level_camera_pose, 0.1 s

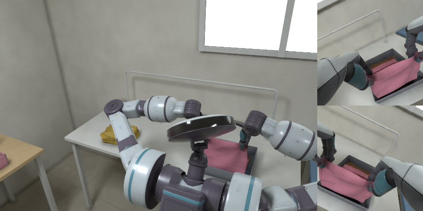R 407 780 1057, -14 99 6, 47 2 88, 0, tips 20 50 152, 30 66 155, 6 66 153. L 241 780 1142, 13 99 -9, -46 -3 -89, 0, tips 22 -49 153, 30 -67 155, 5 -61 154. Base. Camera 1816, -2 44 90, 100 4 0
R602695514486599506547502588000t500500500i500500500m500500500 L560695536513599491454497411000t500500500i500500500m500500500 B500500500

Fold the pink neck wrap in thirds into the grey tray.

R603697516485599505547502588000t503509497i500493498 L561697537513599490454497411000t500495498i499503499m501501500
